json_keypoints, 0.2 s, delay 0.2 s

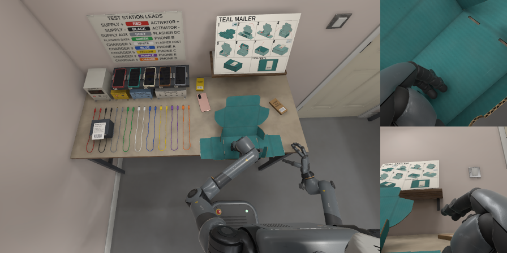R 474 -270 863, 73 59 -35, 61 -32 72, 96, tips 17 -13 122, 29 102 125, 6 107 124, -18 107 121. L 473 37 860, -45 3 -89, -89 6 45, 84, tips 17 5 124, 28 -95 125, 6 -96 125, -17 -93 121. Base. Camera 191 300 1940, 41 2 -91, -2 -100 -3
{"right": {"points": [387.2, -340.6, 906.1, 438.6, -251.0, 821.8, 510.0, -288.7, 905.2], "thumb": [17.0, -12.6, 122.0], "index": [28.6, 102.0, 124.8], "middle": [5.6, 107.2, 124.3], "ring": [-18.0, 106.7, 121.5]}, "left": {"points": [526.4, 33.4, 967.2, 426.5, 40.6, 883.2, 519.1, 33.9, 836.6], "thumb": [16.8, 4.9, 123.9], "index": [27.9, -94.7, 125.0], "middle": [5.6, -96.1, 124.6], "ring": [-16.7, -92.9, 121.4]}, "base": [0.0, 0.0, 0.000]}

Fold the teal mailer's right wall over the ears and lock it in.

{"right": {"points": [421.4, -337.5, 889.6, 472.6, -247.8, 805.3, 544.2, -285.5, 888.5], "thumb": [16.7, -13.3, 121.6], "index": [29.5, 106.0, 123.1], "middle": [5.6, 107.3, 124.3], "ring": [-17.8, 106.9, 121.4]}, "left": {"points": [526.8, 34.2, 961.2, 431.7, 41.1, 875.3, 512.6, 35.5, 833.7], "thumb": [16.8, 2.0, 124.9], "index": [27.9, -95.6, 125.0], "middle": [5.6, -97.1, 124.6], "ring": [-17.1, -92.6, 121.5]}}
